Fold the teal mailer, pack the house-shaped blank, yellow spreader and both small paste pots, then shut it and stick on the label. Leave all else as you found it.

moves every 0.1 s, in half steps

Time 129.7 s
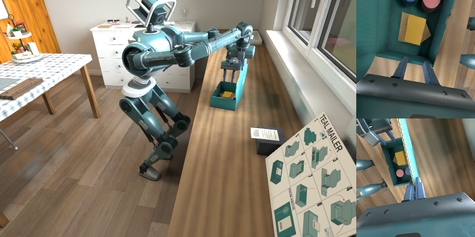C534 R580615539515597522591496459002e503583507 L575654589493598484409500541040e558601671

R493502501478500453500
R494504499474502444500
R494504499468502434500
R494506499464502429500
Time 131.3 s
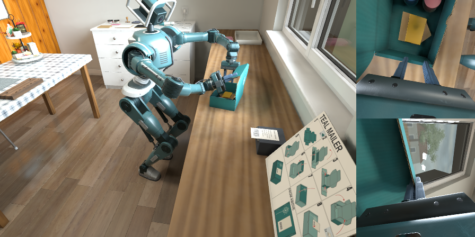C534 R575624541590459489461410518002e489614490 L575654589493598483409501541039e558601671

R502488499512502519500e497480492
R500484497525502544500e487456480
R500482500529502556500e483448478
R500484500529500556500e486444486
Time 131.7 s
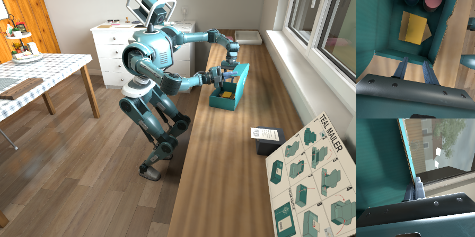C534 R575622541598487484488401507002e487607487 L575654589493598483409501542039e558601671

R503484500529498556500e489438486
R503486500529498556500
R503486500527498557500e490430497
R503486500526498556500
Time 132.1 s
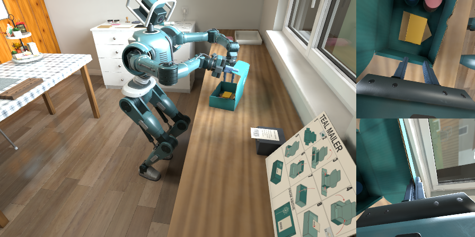C534 R575619540594532485530406487002e485593486 L575654589493598483409501541039e558601671

R502490503517498535500
hold
hold
R501500502502498499500
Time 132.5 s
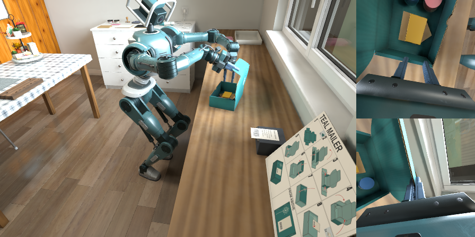C534 R576618540587547488544413480002e485588486 L575654589493598483409501541039e558601671

hold
hold
R501500502502498499534 L501480502503504500500
R498500497 L504444502500506500500
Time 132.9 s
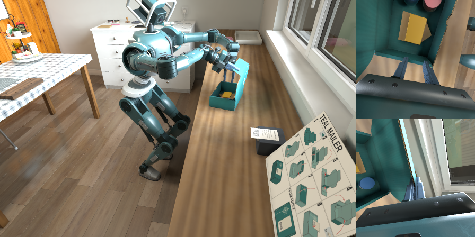C534 R576618541587547489545413480003e484588486 L575653589492598485409499542040e558601670

R480498480502502503500 L522416518488504504500
R461496460504504512500 L541414542476502511500
R457494442516496523500 L562420550464500518500
R461492431528486532500 L575424540458500521500
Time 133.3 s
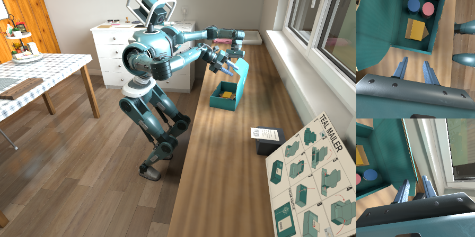C534 R570617533583555491552418476036e476587481 L582636596485594469410500544040e556598678

R472490435534482534500e427508466 L581436515462498520500e502496496
R482492448539482533500e454528477 L585444494468498518500
R487500457540482535500e477532487 L581452480474500515500
R491510456549484546500 L564472478480500510500
